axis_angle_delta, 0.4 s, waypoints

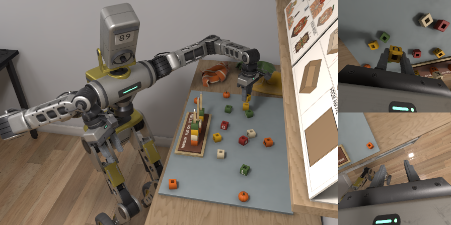R 410 -275 275, 34 16 -93, 42 -91 0, 47. L 384 456 147, 0 1 -100, 11 -99 -1, 29. Base. Camera 1155 -653 1027, -62 51 -59, 66 75 -4

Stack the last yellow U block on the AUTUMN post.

right position: 0.0 0.0 0.0
left position: -1.0 -13.5 6.1; rotation: -0.05 0.03 1.00 12.7; gripper: 0.0
base: 0.0 0.0 0.0
